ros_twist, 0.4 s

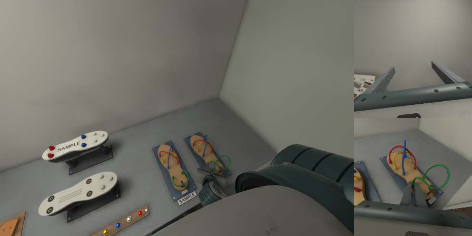R 299 -326 875, 52 -51 -68, -70 -72 0, 10. L 429 512 1355, 99 -9 -7, -7 -96 28, 128. Base. Head -27 49. Camera 120 -33 1601, 59 -30 -75, -45 -89 0

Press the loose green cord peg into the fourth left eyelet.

right_twist: {linear: {x: -0.001, y: 0.000, z: -0.013}, angular: {x: 0.00, y: 0.00, z: 0.00}}
right_gripper: {position: 0.000}
left_twist: {linear: {x: -0.001, y: 0.000, z: 0.000}, angular: {x: 0.00, y: 0.00, z: 0.00}}
left_gripper: {position: 0.128}
cmd_vel: {linear: {x: 0.000, y: 0.000}, angular: {z: 0.000}}
head: {pan: 0.00, tilt: 0.00}
